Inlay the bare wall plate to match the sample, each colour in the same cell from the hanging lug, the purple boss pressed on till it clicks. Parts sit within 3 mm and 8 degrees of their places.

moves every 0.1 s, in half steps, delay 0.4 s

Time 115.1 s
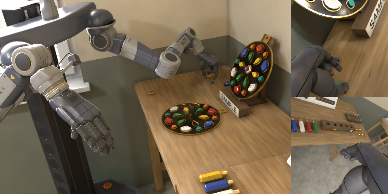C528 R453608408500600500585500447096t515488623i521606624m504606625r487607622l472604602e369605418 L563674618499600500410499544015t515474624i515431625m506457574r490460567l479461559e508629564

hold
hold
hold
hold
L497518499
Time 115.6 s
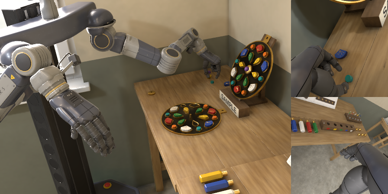C528 R453608408500600500585500447096t515488623i521606624m504606625r487607622l472604602e369605418 L566677625500600500410500544015t515474624i515431625m506457574r490460567l479461559e510628573

L496534500t500497500i500503500
L496532500i500504500
L498520501t500497500i500504500
Lt500497500i500504500
Li500504500
Lt500497500i501504500
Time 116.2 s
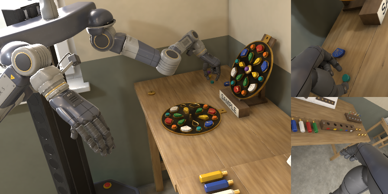C528 R453608408500600500585500447096t515488623i521606624m504606625r487607622l472604602e369605418 L566681625500600500410500544015t515474624i515432625m506457574r490460567l479461559e509630573

L498502501t500497500i501505500
Li501505500
Lt499499501i500506500
L496500500t500496499i501506498m500500499r500500499
L496492502t501489497i502512496m500500497r500500497l500500498
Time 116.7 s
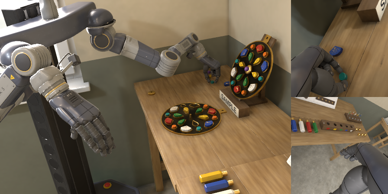C528 R453608408500600500585500447096t515488623i521606624m504606625r487607622l472604602e369605418 L566683624500600500410500544007t515469624i515437626m506457574r490460567l479461559e508631573

L497482499t502483494i503516494l501500497
L487468486t502483494i502514494m500500497r500500497
L474464468t502482494i502516494m500500497r500500497l501499497e499492461
L457466447m500500497r500500497e489500439
L442470430i503517494m500500497r500500497l500500498e475510423
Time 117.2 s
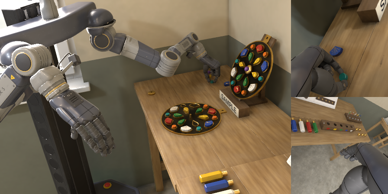C528 R453608408500600500585500447096t515488623i521606624m504606625r487607622l472604602e369605418 L566682625500600500410500544005t515468624i516440625m506457573r490460565l479461558e508631573

L432480417m500500497r500500497l500500498e461518412
L425488407e447522408
L421496405m500500497r500499497l500499498e434524407
L421498405e424518410
L419500405m500500497l500499498e415512414
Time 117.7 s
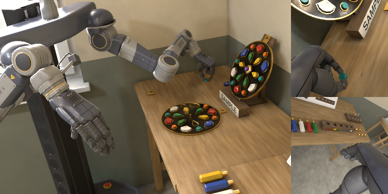C528 R453608408500600500585500447096t515488623i521606624m504606625r487607622l472604602e369605418 L554673609501600501410500544004t515467624i516440625m506456568r490460560l479460554e503632555

L423502408e404508419
L432506417m500499498r499499499l500499499e403502431
L440512431e409496444
L457518452
L474518468t503483494r500498499
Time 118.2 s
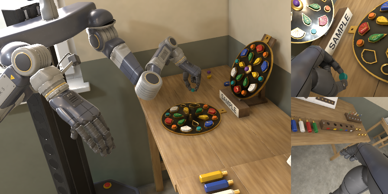C528 R453608408500600500585500447096t515488623i521606624m504606625r487607622l472604602e369605418 L534672585501600501410500543004t515467624i516440625m506456565r490459557l479459552e486636534

L487520486
L496518497
L501512502498500501500
L499504503
hold
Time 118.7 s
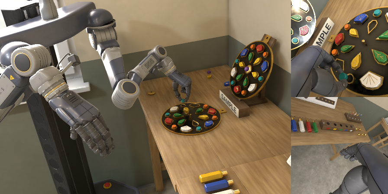C528 R453608408500600500585500447096t515488623i521606624m504606625r487607622l472604602e369605418 L522676570500600500410500544004t515467624i516440625m506455563r490458556l478458551e464636520

hold
L501504502
L501510502
L499514503
L499512503t502487496i502513496
L499508503t501496499i501504499
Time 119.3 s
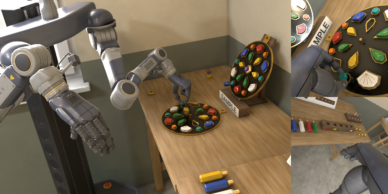C528 R453608408500600500585500447096t515488623i521606624m504606625r487607622l472604602e369605418 L522678570500600500410500544004t516467624i516440625m506455563r490457556l478458551e463636520

L499504503t500501500i500499500
Lt500502500i500498500
Lt500503500i499496500
Lt500503500i499495500
hold
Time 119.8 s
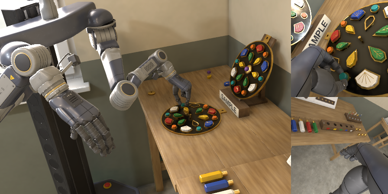C528 R453608408500600500585500447096t515488623i521606624m504606625r487607622l472604602e369605418 L522681570500600500410500544005t516467624i516440625m506455563r490457556l478458551e462637521

Li500496500
Li500499500
L501498502
L501486502m500501503r500502502l500501502
L502474504t500505500i500496500m500501507r500503504l500501503e512490497
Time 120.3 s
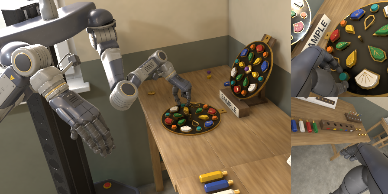C528 R453608408500600500585500447096t515488623i521606624m504606625r487607622l472604602e369605418 L522681570500600500410500544011t515472624i515435625m506455563r490457556l478458551e462637521

L512466512500498500500t500509500i500491500r500502507l501503504e528490502
L526466523500496500500m500500503l501501505e543492511
L547474538500492500500m500500502r500500504e560494523
L565484549500488500500m500500504r500500502l500500503e571494533
L579494558500488500500r500500502e577492541
L586498565500486500500m500500503r500500502l500500502e578488547
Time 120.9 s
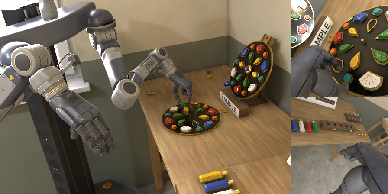C528 R453608408500600500585500447096t515488623i521606624m504606625r487607622l472604602e369605418 L523676571500600500410500543018t515476624i515430625m506456569r490460560l478460554e465636521

L587498567499484498500e573484551
L587498567499484498500e567482552
L589500566501486497500e562480555
L588500564501486497500e556478557
L588500564501484497500e551476560
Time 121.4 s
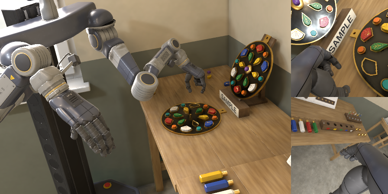C528 R453608408500600500585500447096t515488623i521606624m504606625r487607622l472604602e369605418 L542673584499600500406499534025t515481624i515425625m506456573r490460565l478461558e484633531

L587502562501484497500e545478563
L578508556501486497500e538482562
L565514549501490497500
L547516533501492497500
L529516519
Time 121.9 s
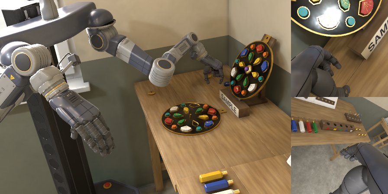C528 R453608408500600500585500447096t515488623i521606624m504606625r487607622l472604602e369605418 L567673602499600500402499520025t515481624i515425625m506457574r490459566l478461559e502627547

L515508508
L504502503499498498500
hold
hold
hold
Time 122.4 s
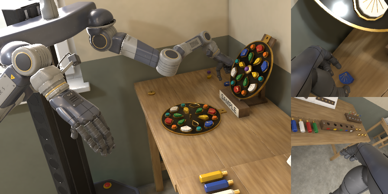C528 R453608408500600500585500447096t515488623i521606624m504606625r487607622l472604602e369605418 L582676614499600500401499511025t515481624i515425625m506457574r490459566l478461559e509624561

L497518499
L497534499t500496500i500504500
L497532499500502500500
L498518501t500496500i500504500
L498508501t500496500i500504500
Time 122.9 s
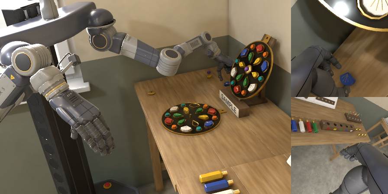C528 R453608408500600500585500447096t515488623i521606624m504606625r487607622l472604602e369605418 L583677614500600500401500510025t515481624i515425625m506457574r490459566l478461559e509625561

Li500504500
Lt500497500i500504500
Lt500496500i500505500
Li500505500
Lt500501500i500503500
